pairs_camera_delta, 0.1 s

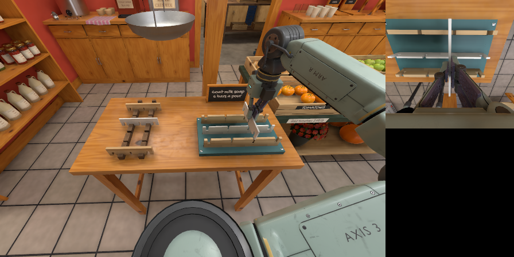R 223 -52 543, -1 67 74, 100 -2 3, 4. Base. Head 0 48. Camera 495, 0 -67 -74

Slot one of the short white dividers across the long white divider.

position x=+10 y=+5 z=+7 rotation rx=+0.1 ry=+0.6 rz=-0.3 grip=-4 | base forward=+0 left=+0 turn_left=+0.0
